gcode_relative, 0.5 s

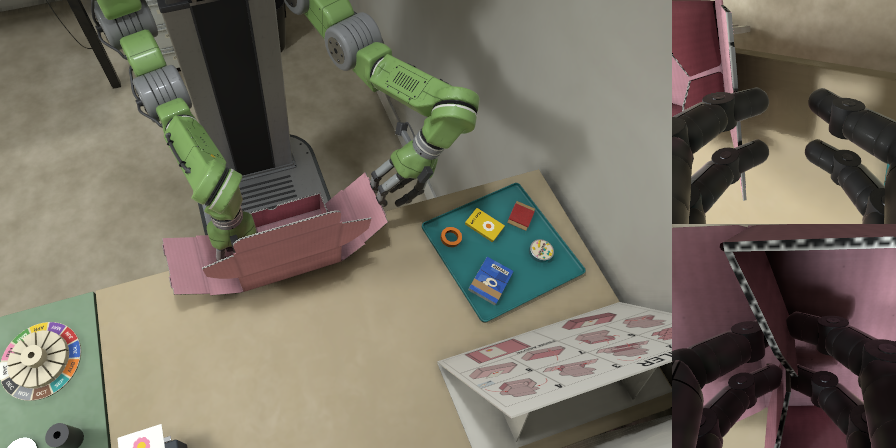R 518 -105 810, 5 0 -100, -3 100 0, 0, tips 18 -6 145, 18 9 145, -18 6 145, -18 -8 145. L 511 232 880, 2 -43 -90, -2 90 -43, 23, tips 19 22 146, 18 -17 145, -18 -17 145, -18 22 146. Base. Camera 1039 -63 1826, -46 15 -88, 30 95 1

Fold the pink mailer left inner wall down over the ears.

T2 G91 G1 X2.2 Y-67.4 Z19.0 A0.0 B0.0 C0.0 S31.6
T2 M100 (index) 0.0 -2.7 1.3
T2 M100 (middle) 0.0 -0.6 1.0
